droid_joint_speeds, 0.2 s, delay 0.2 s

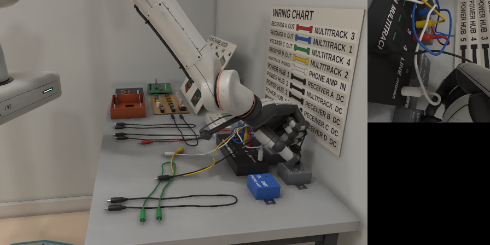R joints -1 62 80 105 35 155, 870 111 44, 69 -14 -71, 22 98 2, 0, tips 22 55 155, 25 80 159, 9 64 89, -14 62 80, -31 59 73. Torso joints 589. Base. Camera 748 -704 422, -20 92 -34, 98 21 0

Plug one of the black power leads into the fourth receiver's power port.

[0.01, 0.09, -0.05, 0.04, 0.02, -0.07, 1.00, 0.000, 0.000, 0.000, 0.000, 0.000, 0.000, 0.000, 0.000, 0.000, 0.000, 0.000, 0.000, 0.000, 0.000, 0.000, 0.001, 0.000, 0.000, 0.00]
